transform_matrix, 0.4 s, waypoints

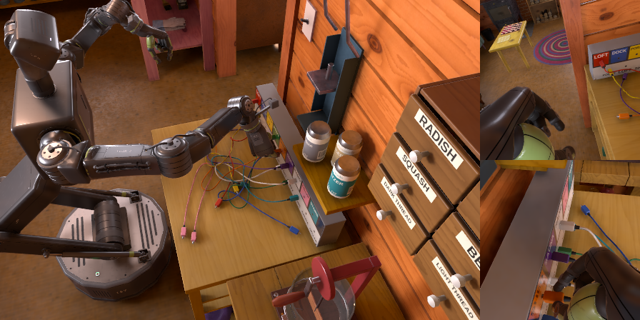R 692 -203 112, 57 23 -79, -9 -94 -34, 1, tips 9 37 123, 17 62 126, 7 45 62, -10 43 56, -22 42 51. L 392 216 253, 9 -37 -93, -97 -24 1, 12, tips 15 -27 124, 15 -66 125, 6 -43 74, -10 -40 66, -21 -40 59. Base. Camera 320 -983 1125, 18 59 -78, 96 -28 1
right matrix: 0.819 -0.088 0.567 0.692 -0.263 -0.936 0.235 -0.203 0.510 -0.342 -0.790 0.112; gripper: 0.001; thumb: 0.009 0.037 0.123; index: 0.017 0.062 0.126; middle: 0.007 0.045 0.062; ring: -0.010 0.043 0.056; little: -0.022 0.042 0.051
left matrix: 0.224 -0.971 0.085 0.392 -0.899 -0.240 -0.366 0.216 0.376 0.005 -0.927 0.253; gripper: 0.012; thumb: 0.015 -0.027 0.124; index: 0.015 -0.066 0.125; middle: 0.006 -0.043 0.074; ring: -0.010 -0.040 0.066; little: -0.021 -0.040 0.059
base: 0.000 0.000 0.000

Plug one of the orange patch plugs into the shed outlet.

right matrix: 0.822 -0.078 0.565 0.683 -0.254 -0.937 0.241 -0.202 0.510 -0.341 -0.789 0.109; gripper: 0.004; thumb: 0.010 0.035 0.123; index: 0.015 0.064 0.125; middle: 0.007 0.045 0.063; ring: -0.010 0.043 0.055
left matrix: 0.224 -0.971 0.086 0.392 -0.899 -0.240 -0.366 0.217 0.376 0.005 -0.927 0.253; index: 0.014 -0.066 0.125; little: -0.022 -0.040 0.059
